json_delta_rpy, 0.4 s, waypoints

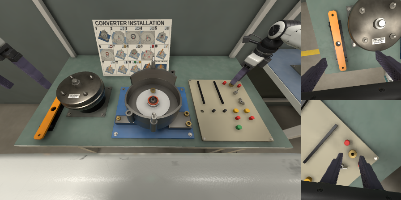R 567 -478 55, 0 1 -100, 57 -82 -1, 43. L 399 435 213, 0 0 -100, -1 -100 0, 128. Base. Head 0 57. Camera 140 0 514, 54 0 -84, 0 -100 0

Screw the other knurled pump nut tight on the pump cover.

{"right": {"position": {"x": 5.0, "y": -2.2, "z": -38.9}, "rotation": {"roll": -0.4, "pitch": -0.3, "yaw": 0.7}}, "left": {"position": {"x": -0.3, "y": -0.1, "z": 0.0}}, "base": {"forward": 0.0, "left": -0.1, "turn_left": 0.0}, "head": {"pan": 0.1, "tilt": 0.0}}
